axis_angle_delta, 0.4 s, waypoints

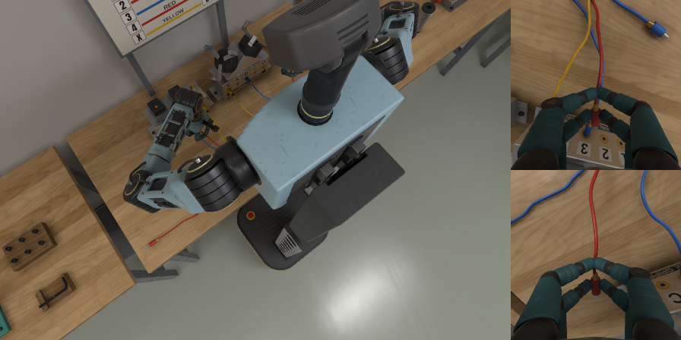R 401 -290 95, 1 -1 -100, 42 91 0, 0, tips 18 -7 126, 19 4 126, -19 11 129, -19 -12 128. L 398 138 95, 1 0 -100, -35 94 0, 0, tips 19 7 126, 19 -4 126, -19 -12 129, -19 11 128. Base. Camera -114 265 1147, 25 -18 -95, -60 -80 -1

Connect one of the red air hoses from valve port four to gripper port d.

right position: 3.2 4.6 -1.6; rotation: -0.01 -0.01 1.00 19.3; thumb: 0.0 2.5 -1.7; index: 0.0 -3.5 -3.3; middle: 0.0 -4.4 -4.0; ring: 0.0 4.3 -3.9
left position: 3.3 -2.2 -1.5; rotation: 0.00 -0.03 -1.00 15.4; thumb: 0.0 -2.5 -1.7; index: 0.0 3.6 -3.3; middle: 0.0 4.4 -3.8; ring: 0.0 -4.4 -3.9
base: 0.0 0.0 0.0
